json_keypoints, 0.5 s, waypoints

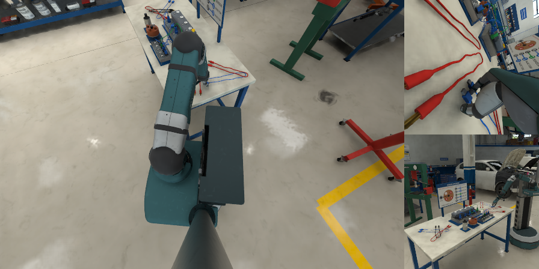R -29 -643 815, -35 -12 -93, 32 -95 0, 15, tips 15 26 124, 16 68 125, 7 43 74. Base. Head -86 66. Camera -55 115 1602, 3 -41 -91, -100 -8 0
{"arm": {"points": [13.4, -628.6, 926.4, -34.4, -626.3, 815.0, -23.1, -659.3, 814.9], "thumb": [15.0, 25.7, 124.4], "index": [15.6, 67.7, 125.0], "middle": [6.6, 43.4, 74.3]}, "base": [0.0, 0.0, 0.000], "head": [-1.493, 1.150]}

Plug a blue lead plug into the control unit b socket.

{"arm": {"points": [13.9, -631.0, 926.3, -31.9, -633.8, 814.8, -24.1, -656.6, 814.7], "thumb": [15.3, 34.4, 124.7], "index": [15.9, 62.0, 125.1], "middle": [5.7, 43.5, 73.7]}}
